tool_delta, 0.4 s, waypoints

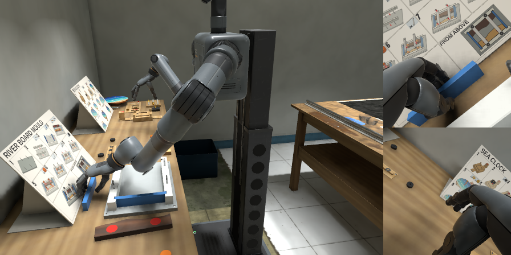R -273 394 1504, 0 100 0, -99 0 -15, 96, tips 17 -13 122, 29 106 123, 6 107 125, -18 107 121. L -360 564 851, -22 98 0, 97 22 5, 29, tips 18 -44 122, 28 -90 125, 6 -90 124, -16 -90 121. Base. Camera 590, -1 36 93, 100 2 0

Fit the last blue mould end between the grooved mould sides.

R500500500t500500500 L500500500500500500471t505479488i499515501m500513501r501515500 B500500500
